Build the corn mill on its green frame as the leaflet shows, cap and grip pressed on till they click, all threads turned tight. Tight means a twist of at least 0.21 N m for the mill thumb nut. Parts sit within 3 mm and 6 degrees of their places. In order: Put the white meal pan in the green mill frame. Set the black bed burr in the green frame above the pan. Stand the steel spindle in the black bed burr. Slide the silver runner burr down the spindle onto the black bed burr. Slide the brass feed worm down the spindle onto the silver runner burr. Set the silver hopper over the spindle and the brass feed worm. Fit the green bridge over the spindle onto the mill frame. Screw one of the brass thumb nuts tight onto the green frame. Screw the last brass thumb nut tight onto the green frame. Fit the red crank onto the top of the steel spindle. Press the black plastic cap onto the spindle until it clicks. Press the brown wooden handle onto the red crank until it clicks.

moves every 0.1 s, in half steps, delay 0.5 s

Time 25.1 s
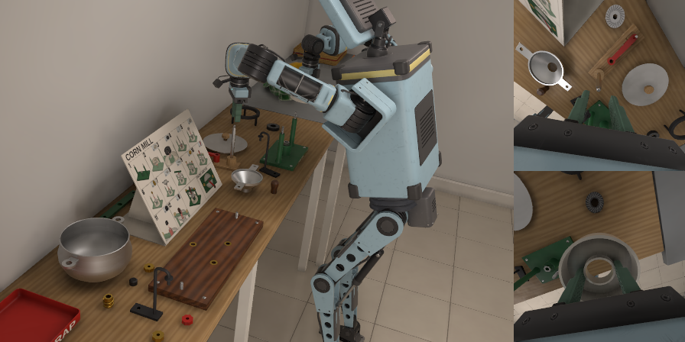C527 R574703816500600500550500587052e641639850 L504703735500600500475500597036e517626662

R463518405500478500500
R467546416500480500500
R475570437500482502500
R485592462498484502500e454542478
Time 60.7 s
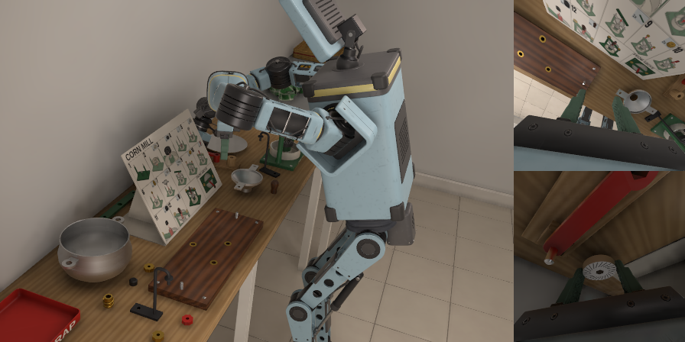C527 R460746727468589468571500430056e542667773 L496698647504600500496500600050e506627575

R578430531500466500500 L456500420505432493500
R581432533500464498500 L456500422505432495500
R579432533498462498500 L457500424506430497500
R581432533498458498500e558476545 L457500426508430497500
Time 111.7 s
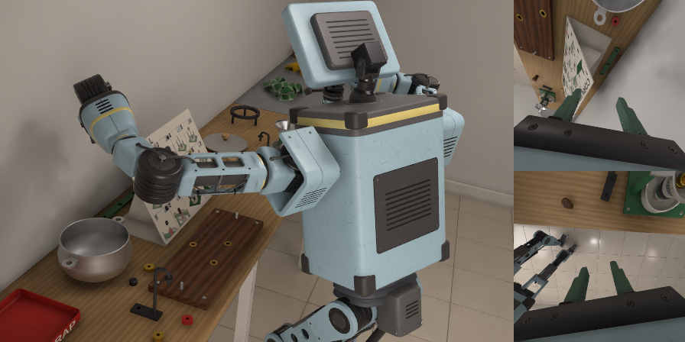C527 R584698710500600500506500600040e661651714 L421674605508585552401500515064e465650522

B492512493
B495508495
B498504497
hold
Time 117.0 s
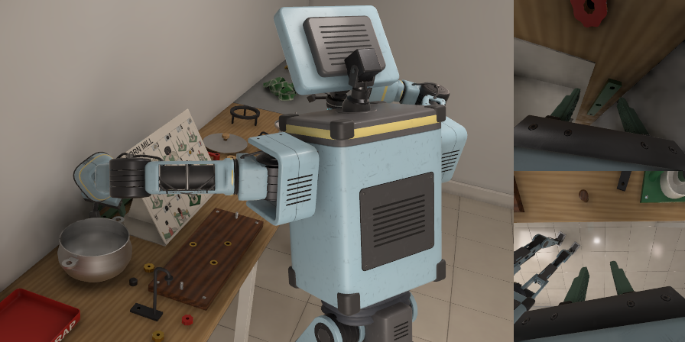C527 R586698691500600500514500599040e662651690 L414745627510585552403497524068e446664541

L501510506
L501510506
L499506506e500498510
hold
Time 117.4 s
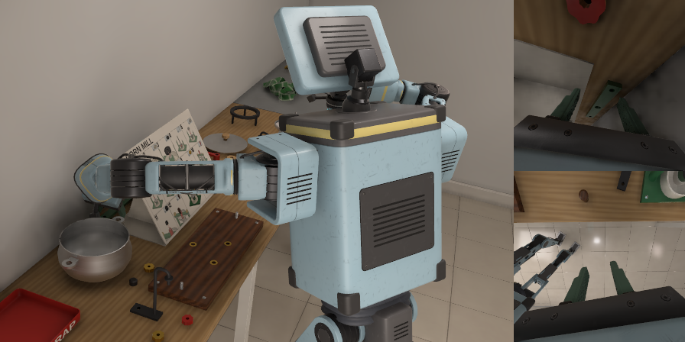C527 R586698691500600500514500599040e662651690 L414748629510585552403497523068e447665543

L500500502
hold
hold
hold
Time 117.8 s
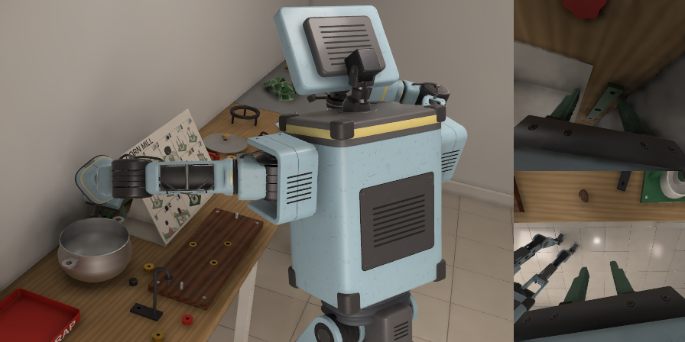C527 R586698691500600500514500599040e662651690 L414750630510585552403497524068e447666545

L500500500500500500463
hold
hold
hold
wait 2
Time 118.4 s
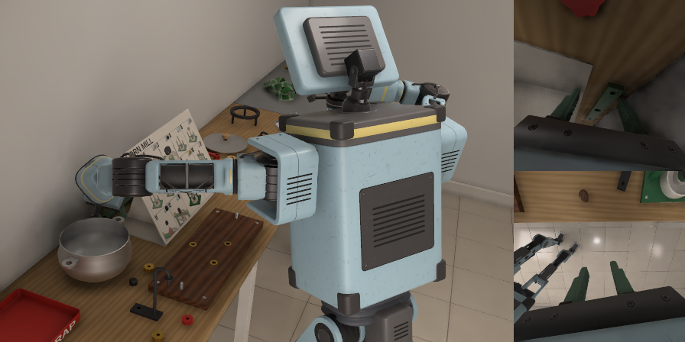C527 R586698691500600500514500599040e662651690 L414750630510585553403497524068e447666546

L502502500
L502504500
L500506500
L500504500
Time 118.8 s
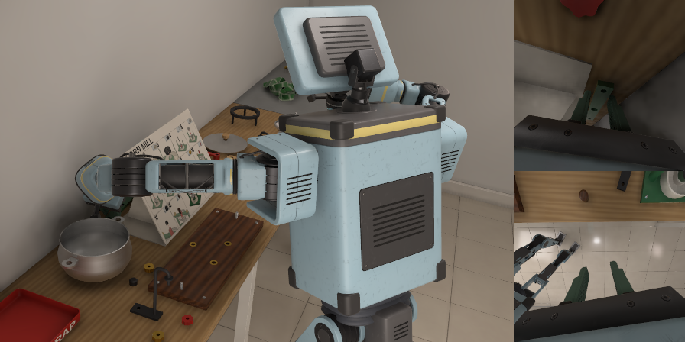C527 R585698691500600500514500599040e662651690 L414750630510585553403496523031e447666546

L500502500
hold
hold
hold
hold
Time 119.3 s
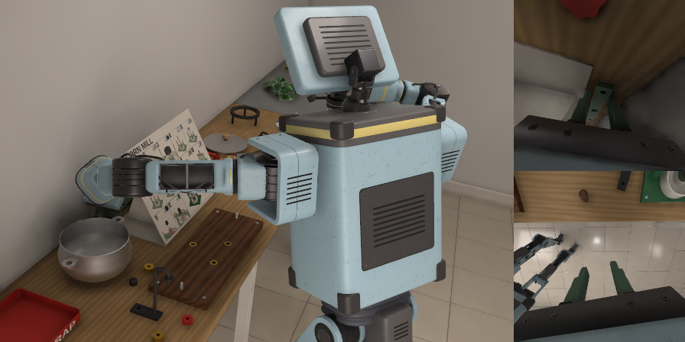C527 R586698691500600500514500599040e662651690 L414750630510585553403496524031e447666546

hold
L500500500500500500469
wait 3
L500496500
L502488500
L501478496
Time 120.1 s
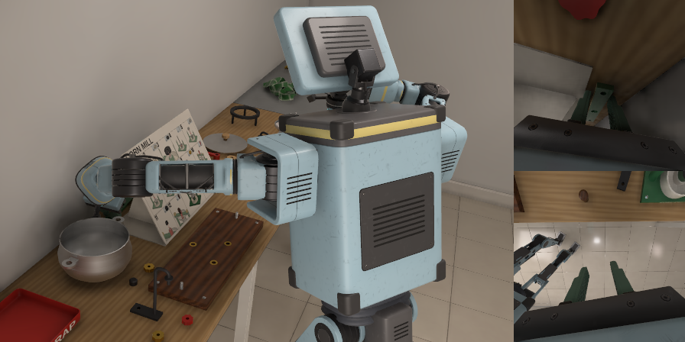C527 R586698691500600500514500599040e662651690 L414751630510585553403496524026e447667546

L501466492
L497456484
L498450474
L499446468
L498444464
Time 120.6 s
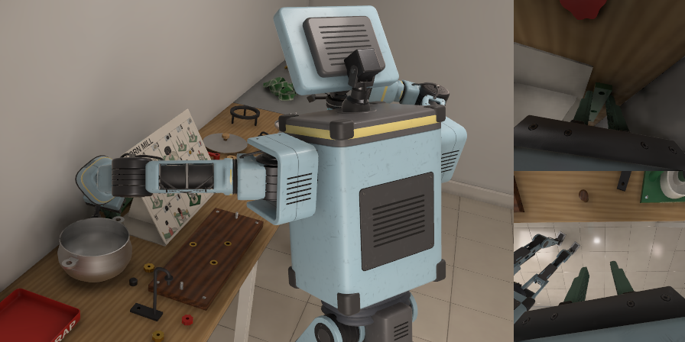C527 R585698691500600500514500599040e662651690 L414750630510585552403497524026e447666546

L498444466
L499448468
L497454472
L498460476
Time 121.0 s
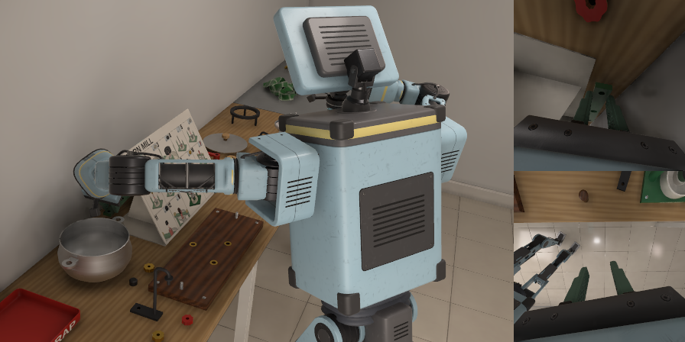C527 R585698691500600500514500599040e662651690 L414742627510585552403497524026e446661540

L499466480
L499472482
L500480488
hold
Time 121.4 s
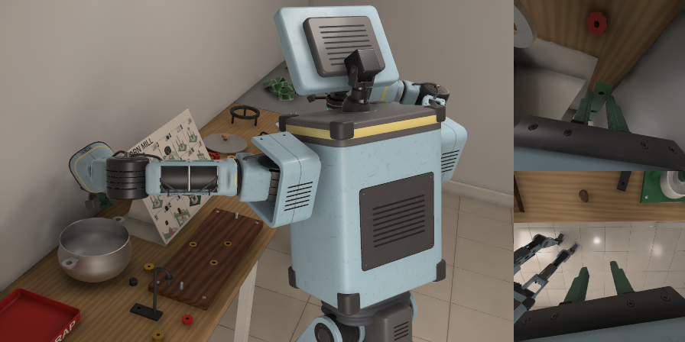C527 R585698691500600500514500599040e662651690 L413730619510585552403497523026e447657530

L500496500
hold
hold
hold
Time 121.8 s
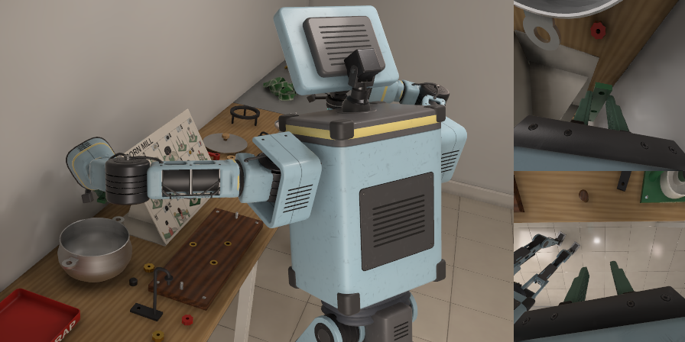C527 R585698691500600500514500599040e662651690 L413723614510585552403497523026e448656524

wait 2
L499484496
L499468492
L496452489504500499500
L495440485
L493426481502500500500
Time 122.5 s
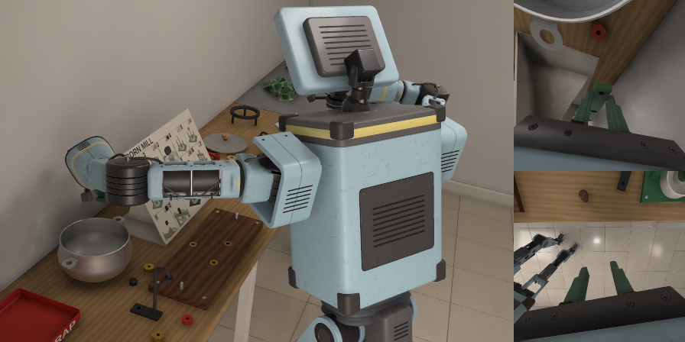C527 R585698691500600500514500599040e662651690 L413722614510585552403497523026e449656523

L492414479
L492406477
L494400475
L502398477
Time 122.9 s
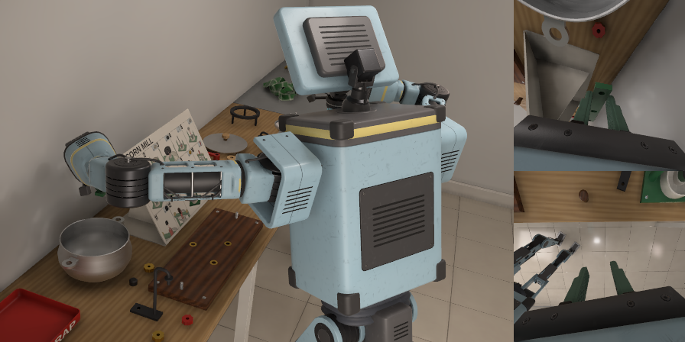C527 R585698691500600500514500599040e662651690 L412715612510584553403497524026e449655521

L515400483
L540410495
L562424508502502500500
L583446522e503490493
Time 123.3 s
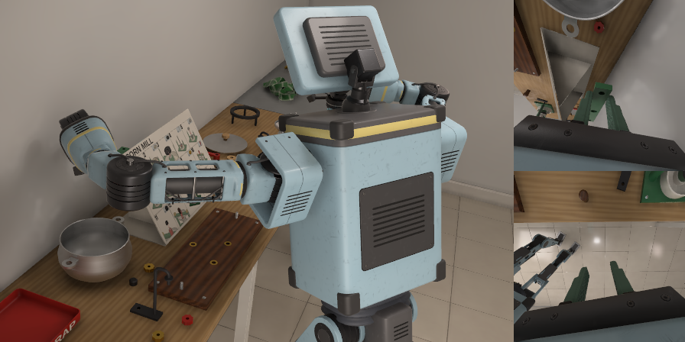C527 R585698691500600500514500599040e662651690 L411696607510585552403497524026e451653517

L593468531500502498500e499490496
L596484538502504498500e499492504
L595496545502504498500e494492511
Re500500502 L592498549502504498500e494484521
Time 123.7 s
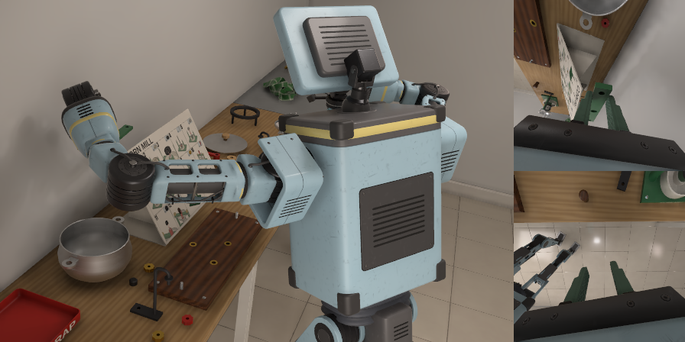C527 R585698691500600500514500599040e662651690 L416676604510585553403497523026e452651514

L588500554502504498500
L585504560502504498500
L581506567502504498500
L575516570
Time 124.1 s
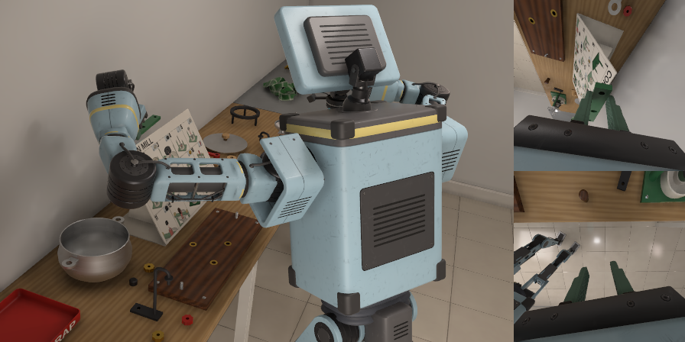C527 R586698691500600500514500599040e662650690 L436670612511585552403497525026e452649514

L569516573502504498500
L568516576e495472576
L566516578502504500500e498468584
L566518578502504500500e503470587
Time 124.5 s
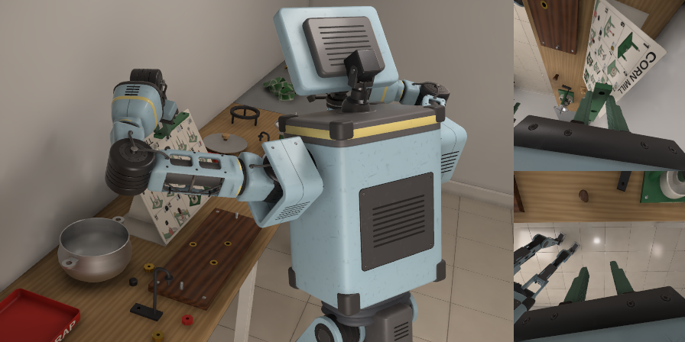C527 R585698691500600500514500599040e662650690 L455671624513585552404498528026e450645520

L566518578502504498500
L566518578502504498500
L566516578
L566518578502502500500
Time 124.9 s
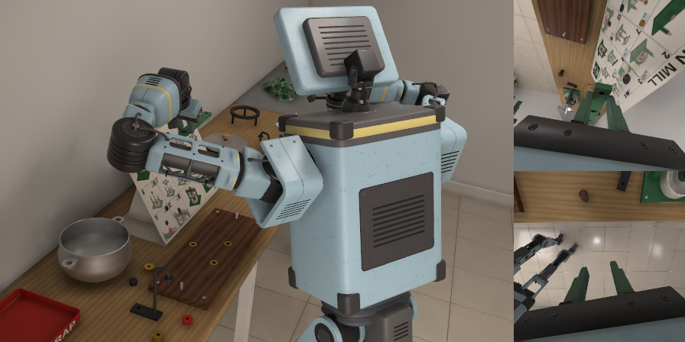C527 R585698691500600500514500599040e662650690 L470675641515585551405499530026e448639536

L564518578502504500500e528490591
L564516578502504498500e534492590
L564516578e540496591
L564518578502502500500
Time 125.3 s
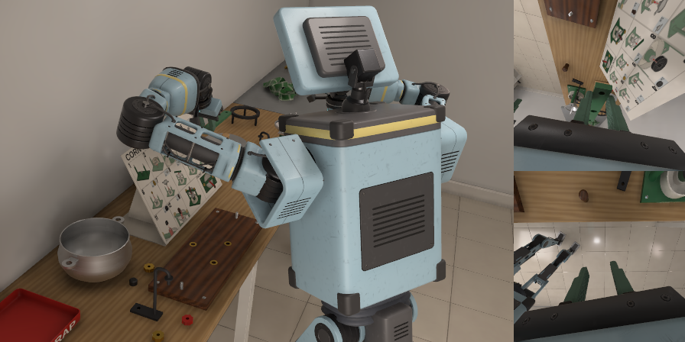C527 R585698691500600500514500599040e662650690 L484679658517585550405499533026e450634555

L562518577
L562514577
L557514571
L552512564
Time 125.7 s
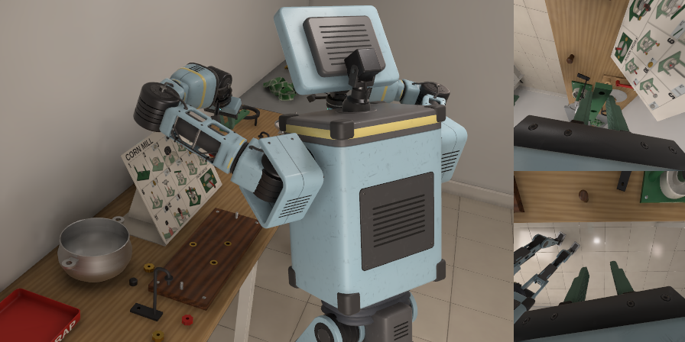C527 R585698691500600500514500599040e662650690 L499683675519585549406500535026e456632575

L546512557
L541510552e549508548
L536508547
L531506541
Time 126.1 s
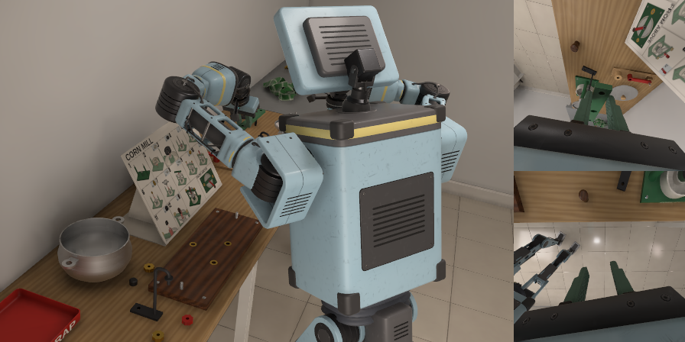C527 R585698692500600500514500599040e662650690 L513688691519585549406500535026e466633594

L528506534
L521504527
L516502520
L508500509
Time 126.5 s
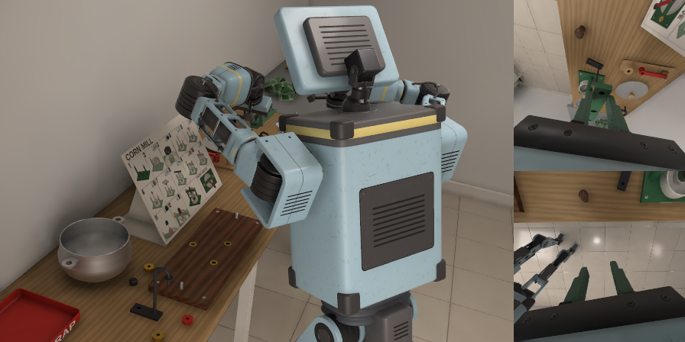C527 R585698691500600500514500599040e662650690 L523691703519585549406500535026e477636607

hold
L498498500
hold
hold
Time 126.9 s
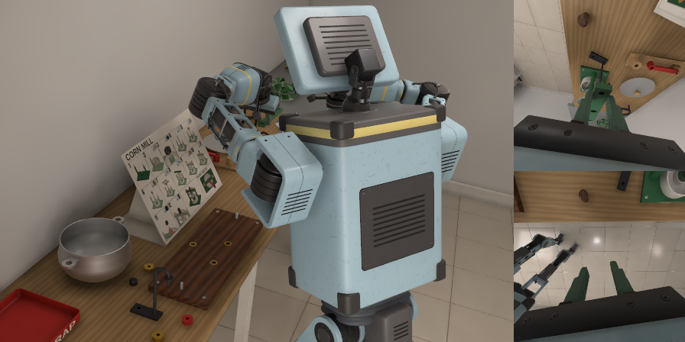C527 R586698692500600500514500599040e662650690 L529692710519585549406500535026e486639613

hold
B501498500
B503494500
B507488500
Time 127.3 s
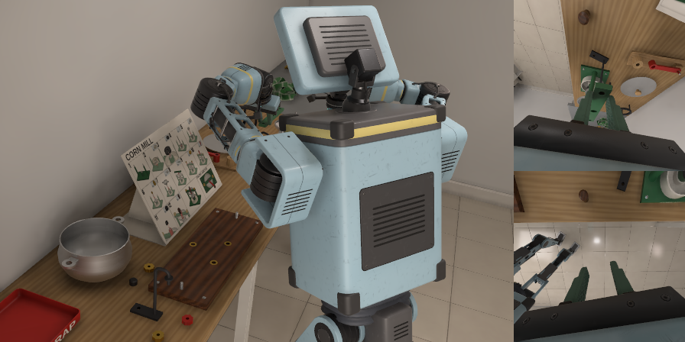C527 R585698691500600500514500599040e662650690 L529693711519585549406500535026e487639614

B511482501
B515476501
B517472501
B519468500
B520466501
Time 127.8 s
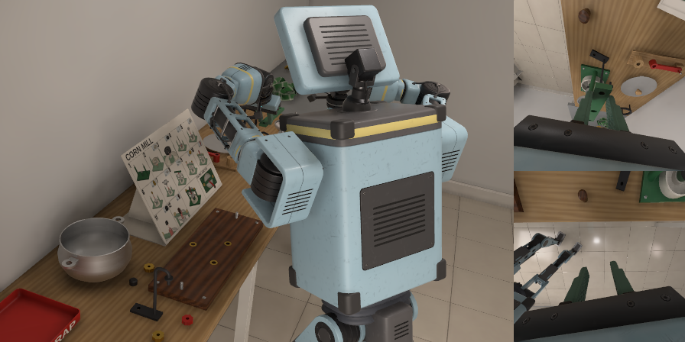C527 R586698693500600500514500599040e663650691 L530692712519585550406500535026e488639615

B520465501
B520465501
B519467500
B518470501
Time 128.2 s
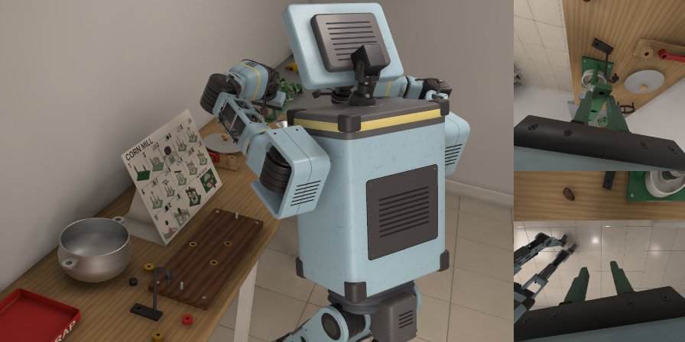C527 R592698704500600500514500599040e668650701 L535693724518585549406500535026e493639625

B516474501
B513479501
B509484500
L499496496 B505490500
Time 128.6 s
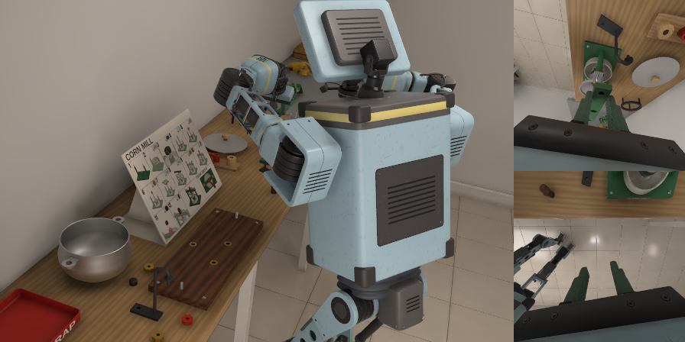C527 R600698720500600500514500599040e676650717 L543693739518585549406500535026e501639640

hold
hold
hold
hold
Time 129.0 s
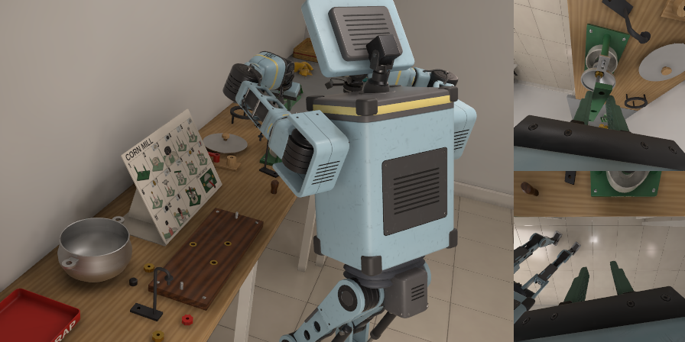C527 R605698731500600500513500599040e681650729 L549693751518585549406500535026e507639652

hold
hold
hold
hold
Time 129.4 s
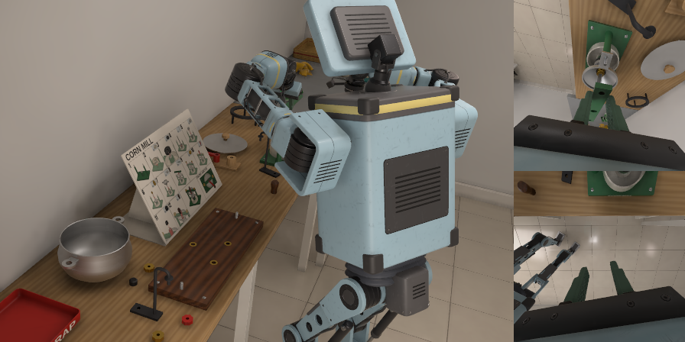C527 R606698732500600500513500599040e683650732 L550692752518585550406500535026e508639655

L500500500
L500504502
L502508502
L502508502
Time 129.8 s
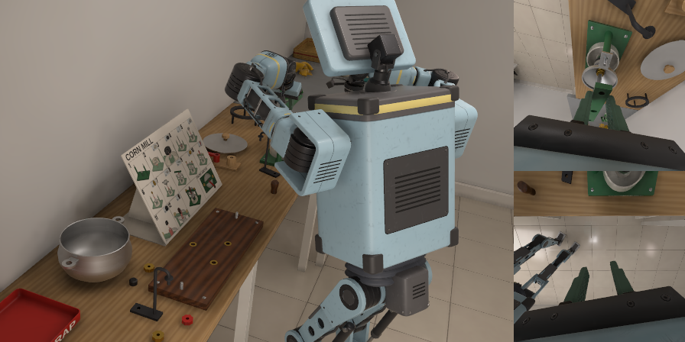C527 R606698732500600500513500599040e683650732 L550693752518585550406500535026e508639655

L500508502502498500500
L501508504
L503508504
L503508504
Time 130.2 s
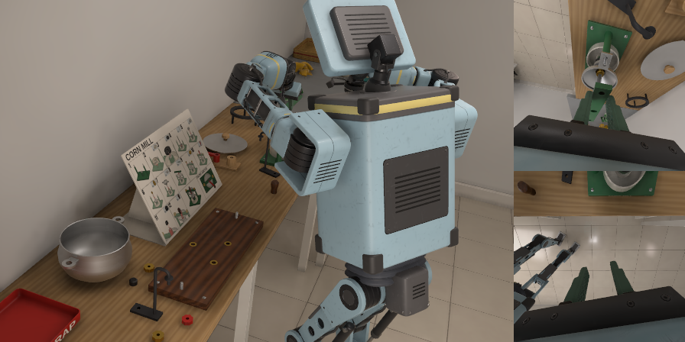C527 R606698732500600500513500599040e683650732 L550693752518585550406500535026e508639655

L501508504
L501510504502498498500
L501510504
L500510502
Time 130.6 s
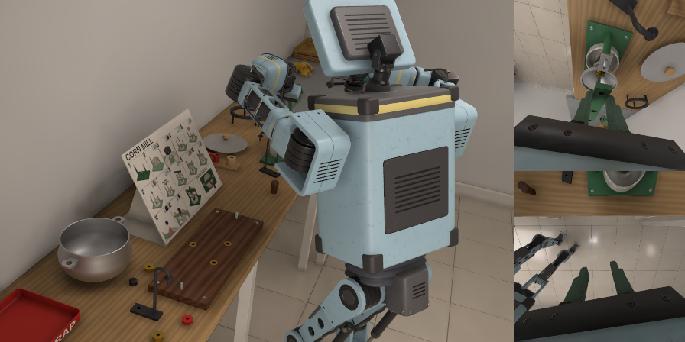C527 R606698732500600500513500599040e683650732 L550696752518585550406500534026e509641655

L500508500
L500508500
L500508500
L500510500
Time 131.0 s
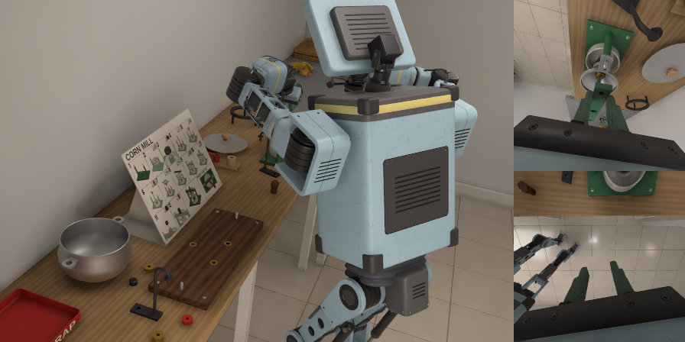C527 R606698732500600500513500599040e683650732 L550698753518585550406501533026e509642656

L500510500
L500510500
L500510500
L500510500
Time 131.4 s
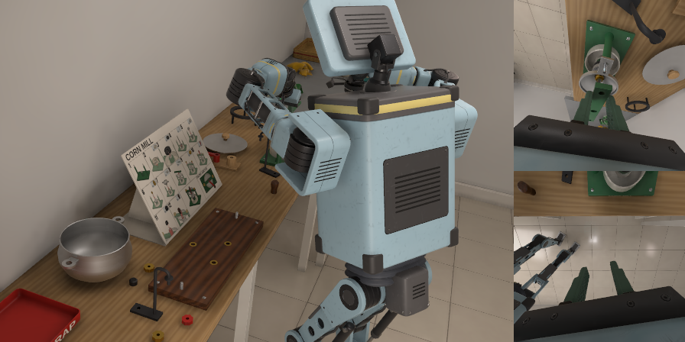C527 R606698732500600500513500599040e683650732 L550701753518585550406500533026e510643656

L500508500
L500506500
L500504500
L500504500
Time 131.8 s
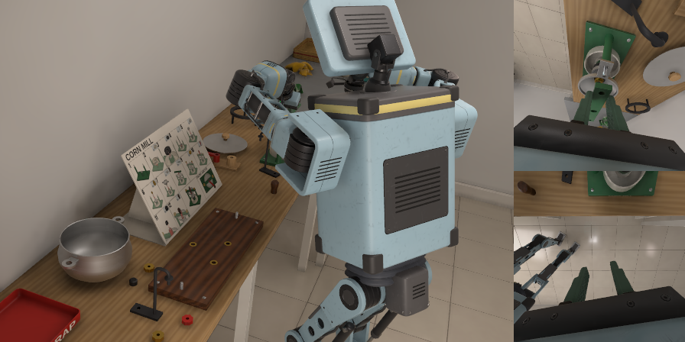C527 R606698732500600500513500599040e683650732 L550703753518585550406501533026e510645657

L500504500
L500506500
L500506500
L500506500
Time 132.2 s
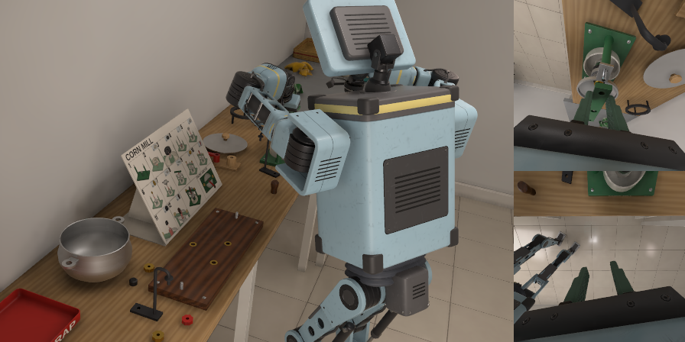C527 R606698732500600500513500599040e683650732 L550705753518585550406500533026e510646657

L500506500
L500504500
hold
hold
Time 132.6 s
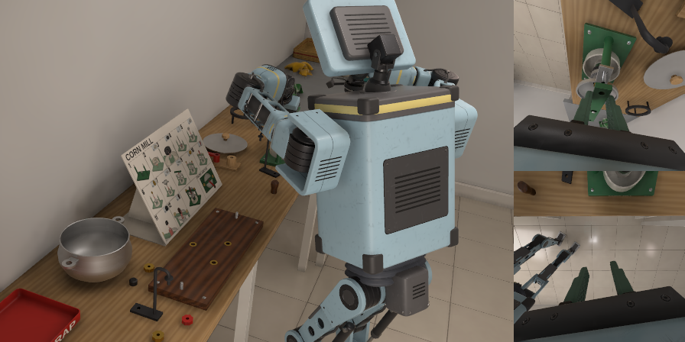C527 R606698732500600500513500599040e683650732 L550707753518585550406500533026e510647657

hold
hold
hold
hold
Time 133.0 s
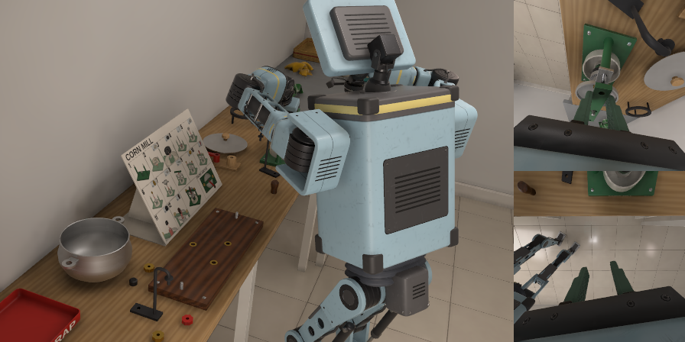C527 R606698732500600500513500599040e683650732 L550708753518585550406500533026e510648657

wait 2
L500500500
L500504500
L500506498
L500504500
L500504500
L500508500
L500510500
L500508500
L500508500
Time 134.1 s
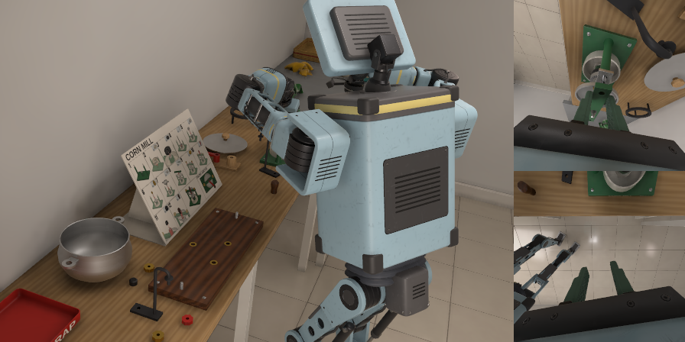C527 R606698732500600500513500599040e683650732 L550710753518585550406501533026e510648657

L502510500
L500510500
L500508500
L500506500
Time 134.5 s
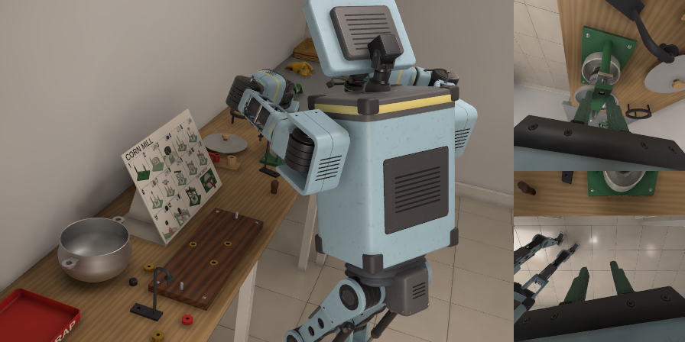C527 R606698732500600500513500599040e683650732 L550712753518585550406500533026e510649657

L500504500
L500504500
L500504500502500502500
L500506500
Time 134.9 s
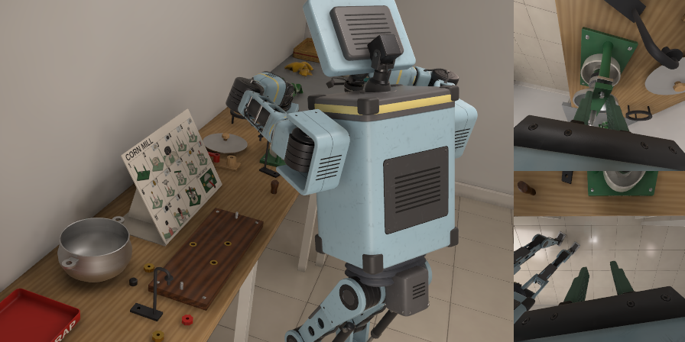C527 R606698732500600500513500599040e683650732 L550714753518585550406500533026e510651657

hold
L500506500
L500500500502500500500
hold
